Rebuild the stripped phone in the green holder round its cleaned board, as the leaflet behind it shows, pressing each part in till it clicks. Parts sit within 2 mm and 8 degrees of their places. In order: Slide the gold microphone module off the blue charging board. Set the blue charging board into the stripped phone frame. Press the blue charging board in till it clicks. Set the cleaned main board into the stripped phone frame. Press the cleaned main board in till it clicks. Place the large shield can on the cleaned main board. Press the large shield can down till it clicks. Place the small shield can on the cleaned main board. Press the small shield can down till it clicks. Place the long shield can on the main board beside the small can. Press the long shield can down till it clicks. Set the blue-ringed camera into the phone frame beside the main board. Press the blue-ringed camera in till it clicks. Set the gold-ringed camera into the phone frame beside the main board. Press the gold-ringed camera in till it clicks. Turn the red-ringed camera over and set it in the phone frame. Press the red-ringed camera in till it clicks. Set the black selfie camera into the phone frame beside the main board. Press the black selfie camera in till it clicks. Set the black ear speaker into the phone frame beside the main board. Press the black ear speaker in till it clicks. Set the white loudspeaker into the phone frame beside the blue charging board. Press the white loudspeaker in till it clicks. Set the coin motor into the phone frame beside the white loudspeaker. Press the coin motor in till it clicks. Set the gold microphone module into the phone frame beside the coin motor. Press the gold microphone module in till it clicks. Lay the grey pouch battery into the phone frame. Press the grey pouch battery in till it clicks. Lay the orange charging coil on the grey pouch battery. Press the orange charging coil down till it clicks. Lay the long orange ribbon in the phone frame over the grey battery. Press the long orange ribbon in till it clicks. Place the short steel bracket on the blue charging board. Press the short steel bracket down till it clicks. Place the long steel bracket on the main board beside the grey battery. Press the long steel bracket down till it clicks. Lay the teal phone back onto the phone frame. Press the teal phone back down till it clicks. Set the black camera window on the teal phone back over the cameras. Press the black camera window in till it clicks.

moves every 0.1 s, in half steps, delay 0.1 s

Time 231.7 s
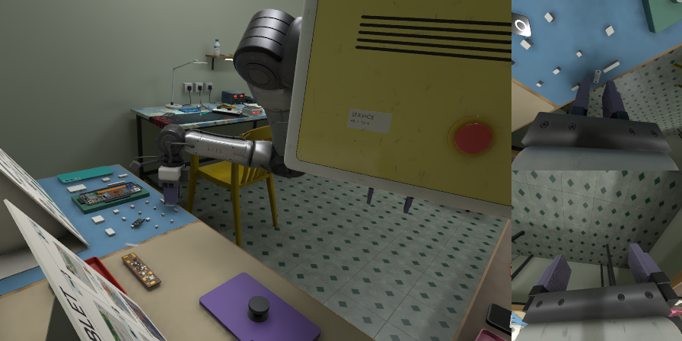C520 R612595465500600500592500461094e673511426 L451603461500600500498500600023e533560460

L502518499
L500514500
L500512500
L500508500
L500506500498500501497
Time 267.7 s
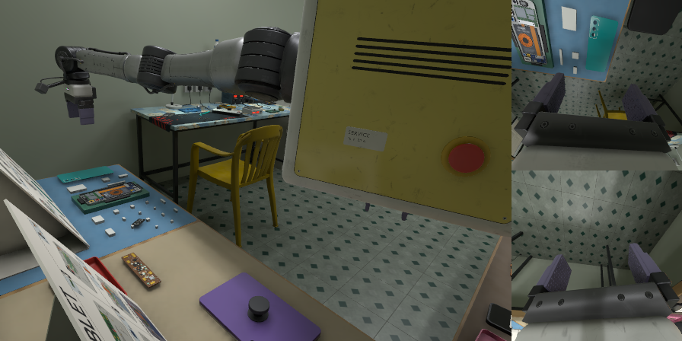C520 R612604465500600500592500461094e673519426 L370561499500600500428500570094e444513463

R500550500e498548501 L500550500e499546498
R500544500e500544500 L499546498e500544500
R500544500e500544500 L500544500e500544500
R500542500e500542500 L500540500e500542500
R500540500e500540500 L500540500e500542500
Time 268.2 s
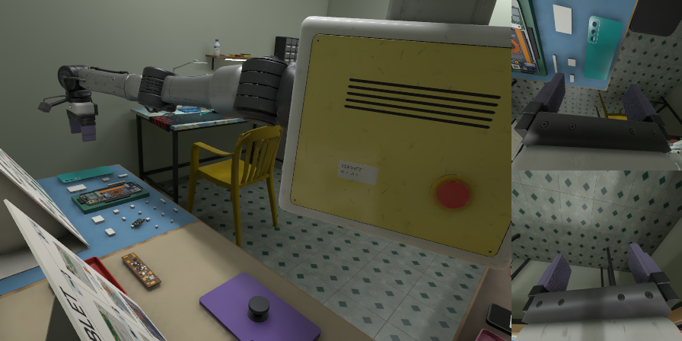C520 R612616465500600500592500461094e672531426 L370573499500600500428500570094e444525463

R500542500e500542500 L500544500e500544500
R500540500e500542500 L500542500e500542500
R500540500e500542500 L500540500e500540500
R500540500e500540500 L500540500e500540500
R500540500e500540500 L500540500e500540500
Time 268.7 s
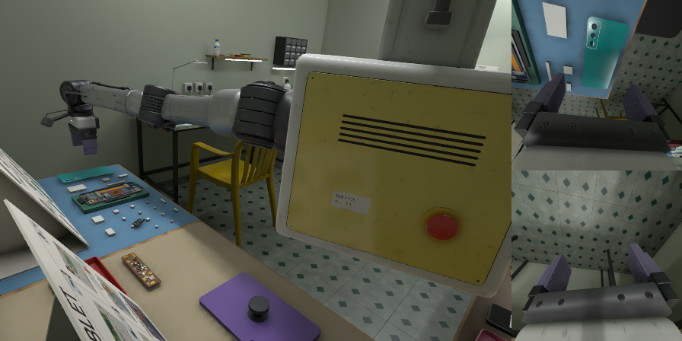C520 R612627465500600500592500461094e673542426 L370584499500600500428500570094e443536463

R500542500e500540500 L500540500e500540500
R500540500e500542500 L500540500e500540500
R500538500e500538500 L500538500e500540500
R500538500e500538500 L500538500e500538500
R500534500e500534500 L500534500e501536502
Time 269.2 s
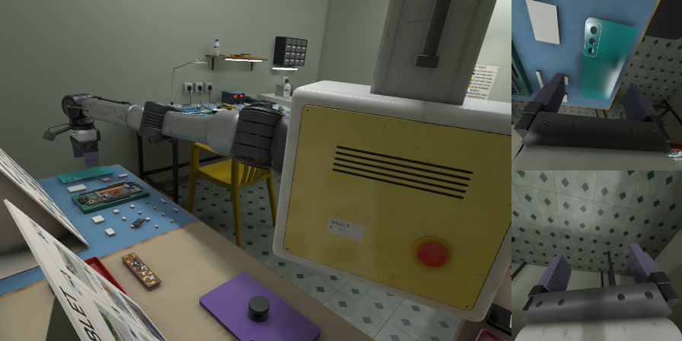C520 R612637465500600500592500461094e672553426 L370595499500600500428500570094e443547463

R500524500e503528501 L500522500e502530503
L500510500
hold
hold
hold
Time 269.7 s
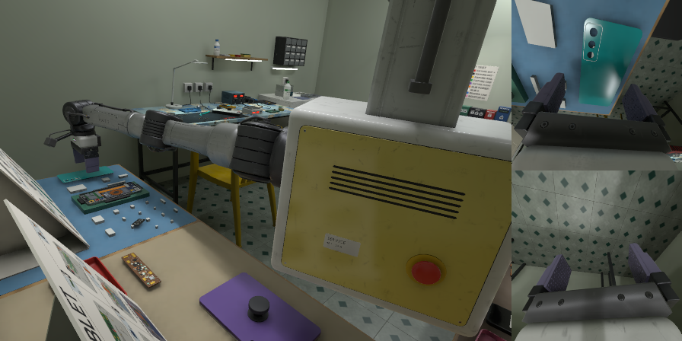C520 R612640465500600500592500461094e673556426 L370597499500600500428500570094e444551463

hold
L500512500
L501524502
L501528502
L500524500
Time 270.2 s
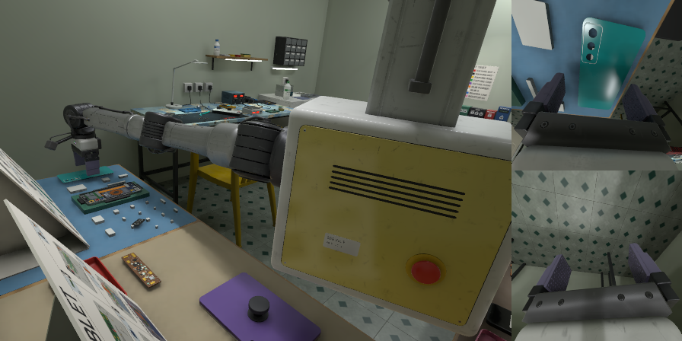C520 R612640465500600500592500461094e673556426 L370601499500600500428500570094e443552462

L498518501
L498516501
L500510500
L501508502
L501504502
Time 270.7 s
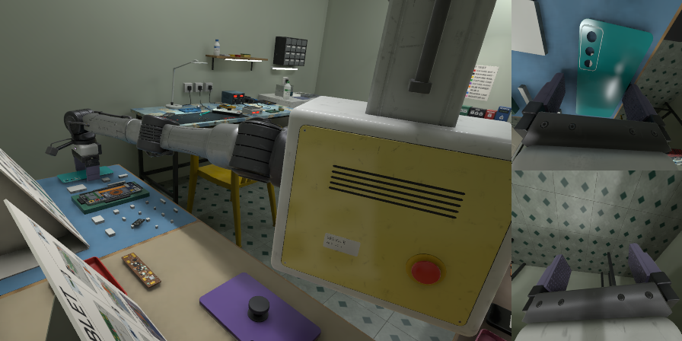C520 R612640465500600500592500461094e673556426 L370605499500600500428500570094e442554461

hold
hold
L500500500500500500476
hold
hold
hold
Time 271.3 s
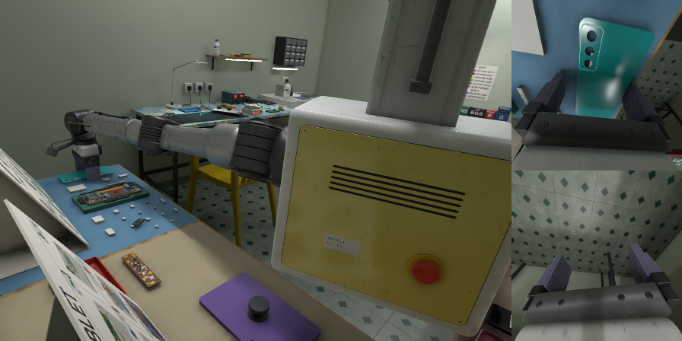C520 R612640465500600500592500461094e673556426 L370605499500600500428500570088e442554461

hold
hold
hold
hold
L500500500500500500495
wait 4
L500492500
L502484499
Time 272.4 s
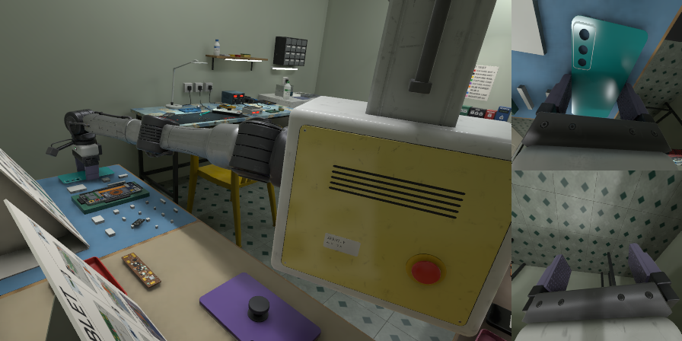C520 R612640465500600500592500461094e673556426 L370604499500600500428500570074e442553461

L507476496
R500500500 L510472490
L518472483
L525476476
L535480466
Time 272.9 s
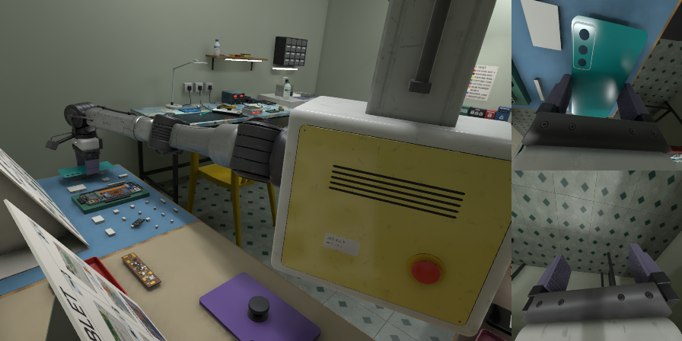C520 R612640465500600500592500461094e673556426 L374598496500600501428499570074e451555469

L546486457
L558492446e570528542
L564496437e574528537
L569498434499498498500e572516535
L569500431e569500533
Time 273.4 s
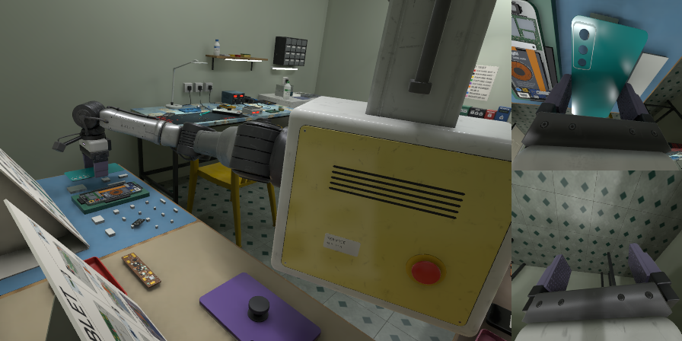C520 R612640465500600500592500461094e673556426 L388595482499600501428499569074e469561479

L569502434e566484533
L564504437e556486525
L553506447e542500515
L541506457e530506509
L529506471
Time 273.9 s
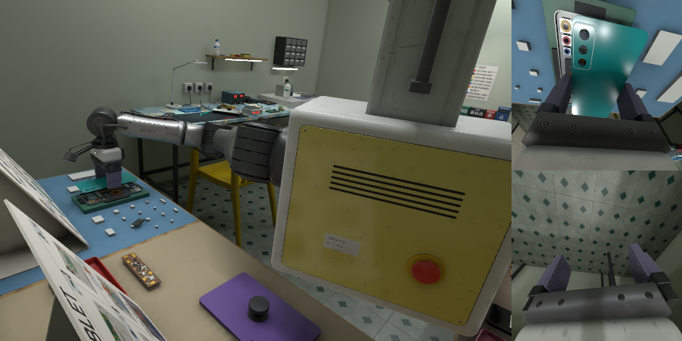C520 R612640465500600500592500461094e673556426 L403596467500600501428499569074e482560485

L518504483
L507502493
hold
hold
L500508500
L500516500
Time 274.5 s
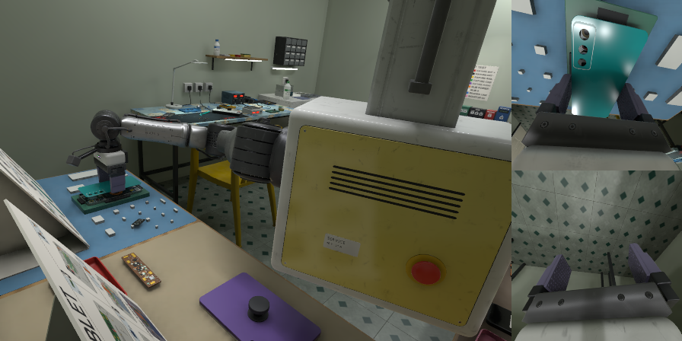C520 R612640465500600500592500461094e673556426 L406597465500600500428500569074e484561485

L500518500
L500516500
L500512500
L500508500
L500504500
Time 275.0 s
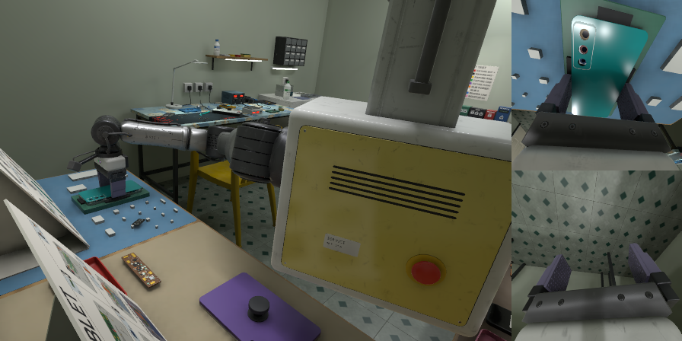C520 R612640465500600500592500461094e673556426 L406601465500600500428500569074e484562485

L500502500500498500510
L500502500500498500503
L500500500
L500496500
L500492500
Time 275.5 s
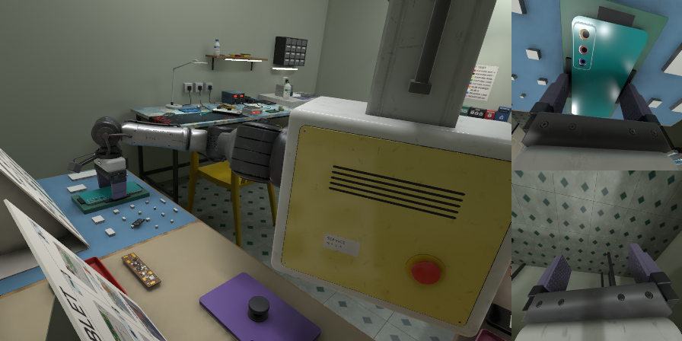C520 R612640465500600500592500461094e673556426 L406601465500600500427500568080e484562485

hold
hold
hold
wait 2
L499500498500500500460
L498500497500500500460
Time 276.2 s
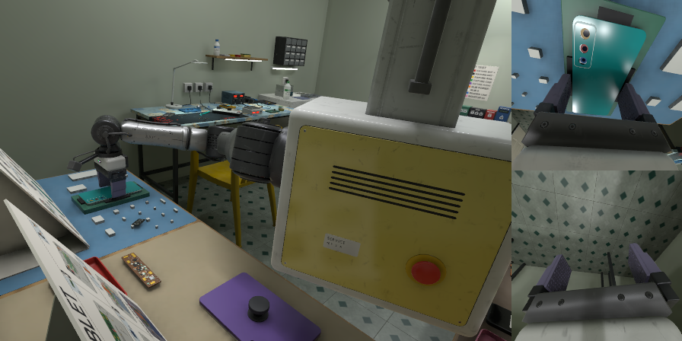C520 R612640465500600500592500461094e673556426 L406600465500600500427500568077e484562485

L498500497500500500460
hold
hold
L500500500500500500460
L500500500500500500460
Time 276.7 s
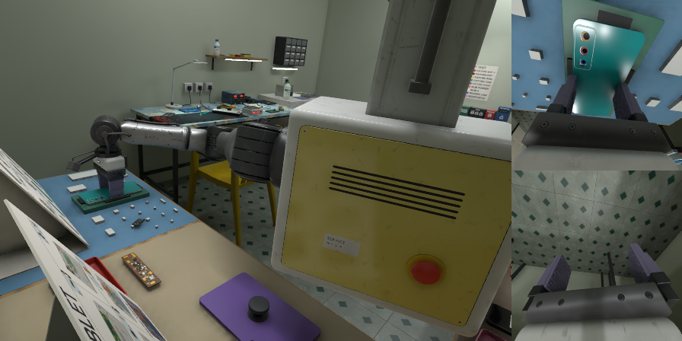C520 R612640465500600500592500461094e673556426 L405600464500600500427500568051e484562485

L500500500500500500460
L500500500500500500460
L500502500500500500463
hold
L500504500
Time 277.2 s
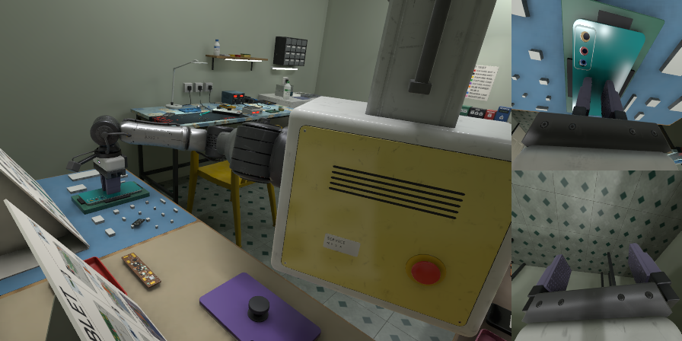C520 R612640465500600500592500461094e673556426 L405600464500600500427500568010e484562485

L500508500
L500512500
L500516500
L500520500
hold
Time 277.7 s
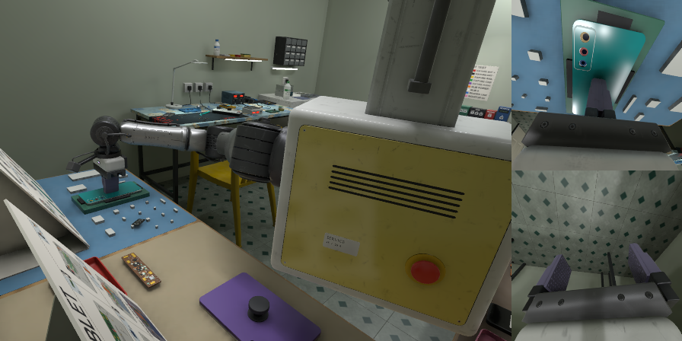C520 R612640466500600500592500461094e673556426 L405601464500600500427500568000e484562485

hold
L500518500
hold
L500516500
L500508500
L502498499498500501526
L511488488497494502500
L524478472493484504500
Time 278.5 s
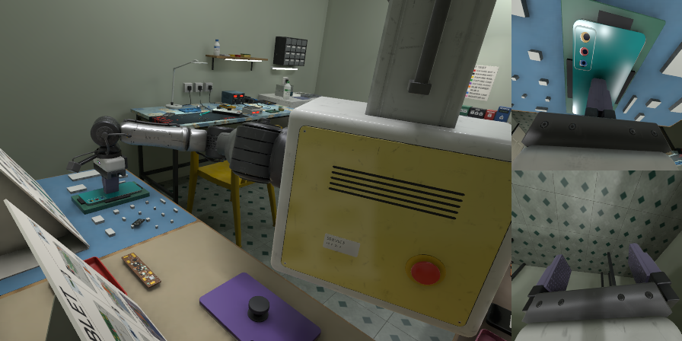C520 R612640465500600500592500461094e673556426 L406600463499600499426500567000e485562485

L544474451487472509500
L560476432479462512500
L571482420475456510500
L573488419474454508500
L570498418473454506500
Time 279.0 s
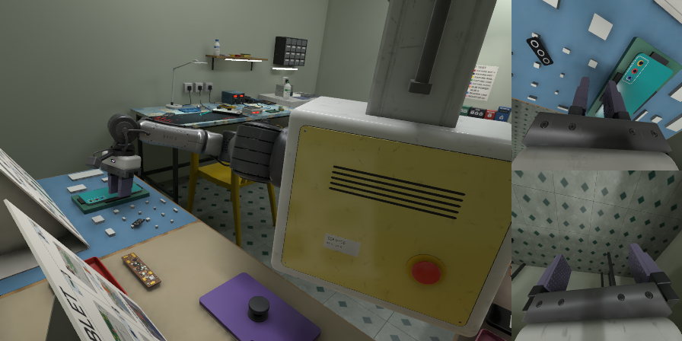C520 R612640465500600500592500461094e673556426 L421594446494598481408502539026e497567486

L568506422473454504500
L559512431477460501500e531540489
L548514446481470501500e523536487
L531510464487480499500
L518506480492488498500
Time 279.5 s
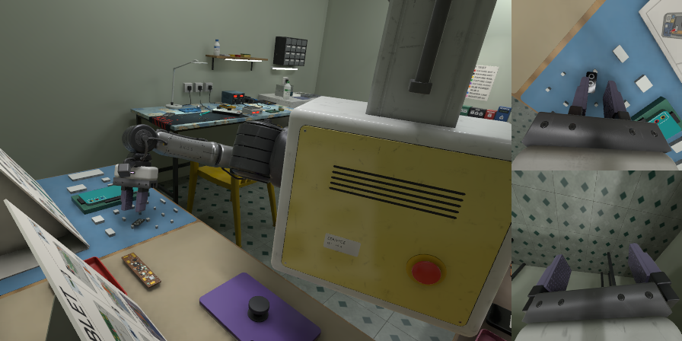C520 R612640465500600500592500461094e673556426 L435597430501593462400504508026e505576484

L507504493497494499500
hold
hold
hold
L499510498498500501500
L499522498499500503500
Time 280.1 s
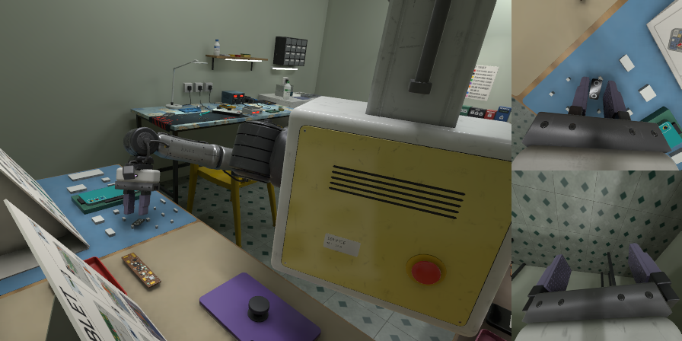C520 R612640465500600500592500461094e673556426 L436597429502592461400505505026e505577484

L502526499499500503500
L502524499499500503500
L500518500
L498514501501500502500
L498508501
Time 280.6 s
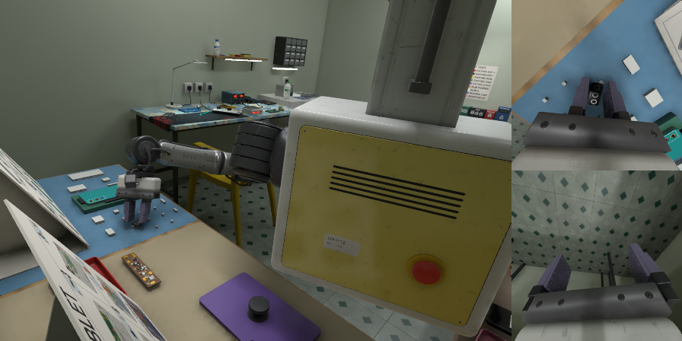C520 R612640465500600500592500461094e673556426 L436603429500592461400503505026e507579482

L500506500
hold
L500502500
L500500500498500501490
hold
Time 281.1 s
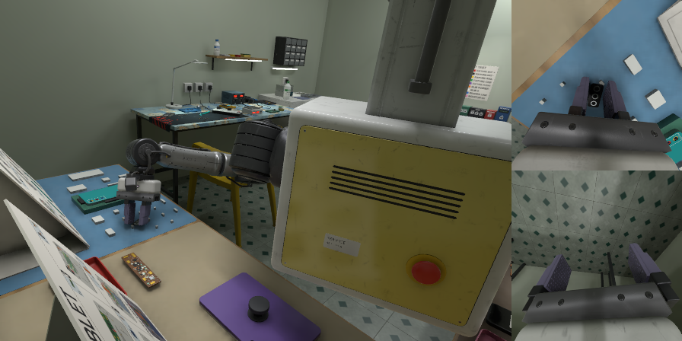C520 R612640465500600500592500461094e673556426 L436604429500592461400502505026e508580482

hold
hold
hold
hold
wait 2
L500486500
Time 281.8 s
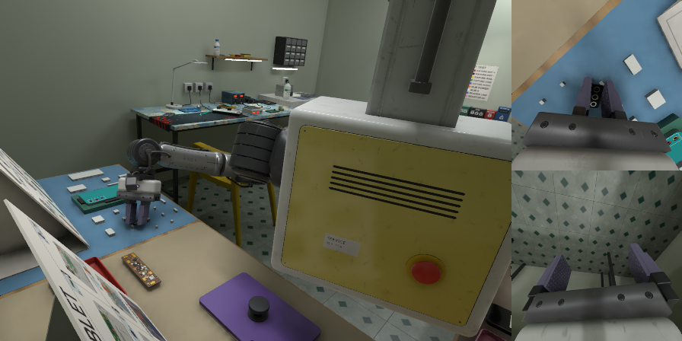C520 R612640465500600500592500461094e673556426 L436604429499592460400502505019e508580482

L496470501503502501500
L476456511504512499500
L455452523507524500500
L435462532509534499500
L425476536509540499500e451482502
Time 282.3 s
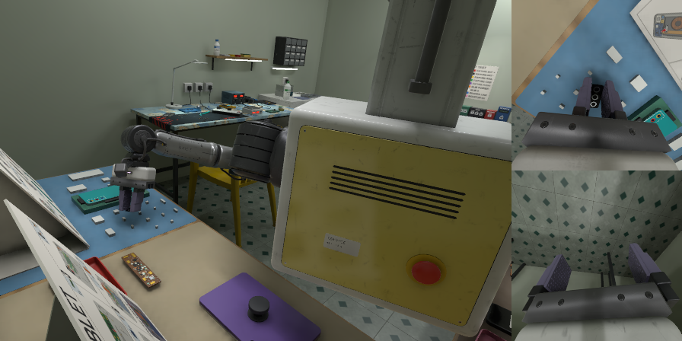C520 R612640465500600500592500461094e673556426 L428594433494594465402502520019e501574485

L420488540511542498500e448486499
L420496540511544498500
L419502541512544497500
L420508540512542497500
L432510534509536496500
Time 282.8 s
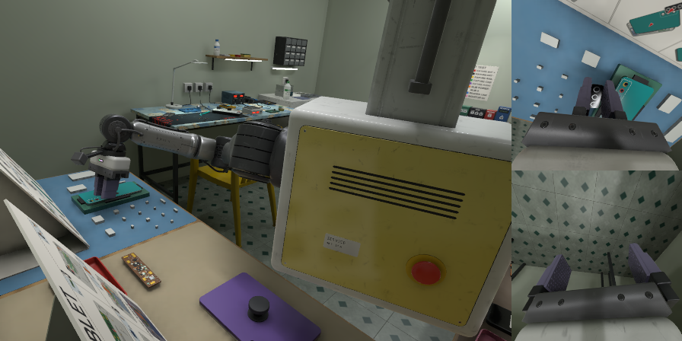C520 R612640465500600500592500461094e673556426 L407593444486597478417501556019e486569484

L448512526508528497500
L466510518506520498500
L481506511504512499500
L490502507
hold
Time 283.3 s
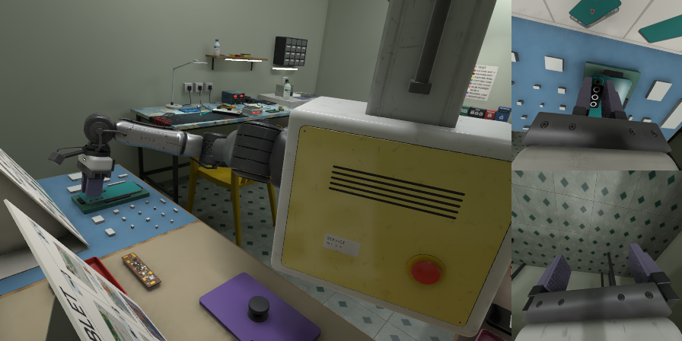C520 R612640465500600500592500461094e673556426 L398595448485598485427500569019e480567482

hold
hold
L502510499
L500518500
L500518500
L500514500
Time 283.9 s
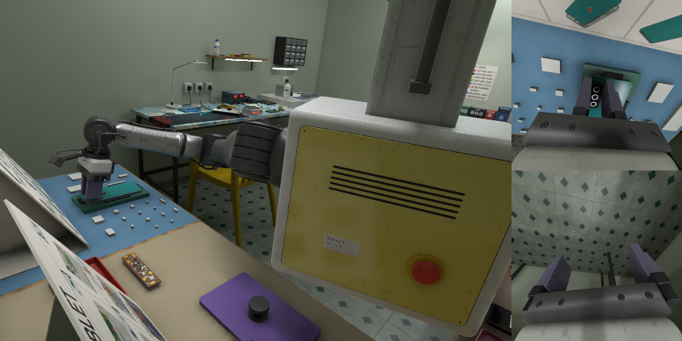C520 R612640465500600500592500461094e673556426 L398598448485598485427500568019e481568482

L500510500
L501508502
L501506502
L500504500500500500510
L500502500500500500503
